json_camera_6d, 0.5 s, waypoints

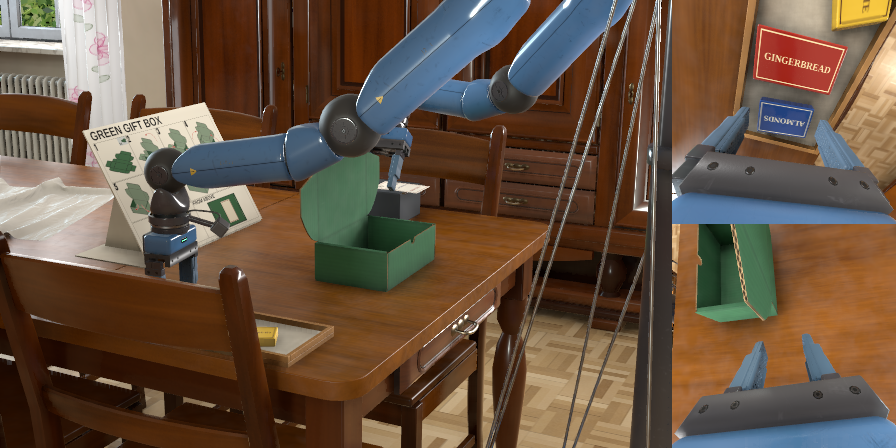R 91 -88 2285, -22 94 -27, -92 -10 39, 50. L -274 128 1798, 1 97 26, -36 25 -90, 92. Base. Camera 636, 0 -97 -26
{"right": {"position": [0.091, -0.088, 2.285], "rotation": [-0.337, -0.327, -0.883, -0.916, -0.102, 0.387], "gripper": 0.050}, "left": {"position": [-0.274, 0.128, 1.798], "rotation": [0.932, 0.088, -0.351, -0.362, 0.246, -0.899], "gripper": 0.092}, "base": [0.000, 0.000, 0.000]}

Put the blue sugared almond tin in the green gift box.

{"right": {"position": [0.091, -0.089, 2.285], "rotation": [-0.336, -0.327, -0.883, -0.916, -0.102, 0.387], "gripper": 0.050}, "left": {"position": [-0.274, 0.147, 1.802], "rotation": [0.929, 0.093, -0.359, -0.371, 0.245, -0.896], "gripper": 0.092}, "base": [0.000, 0.000, 0.000]}
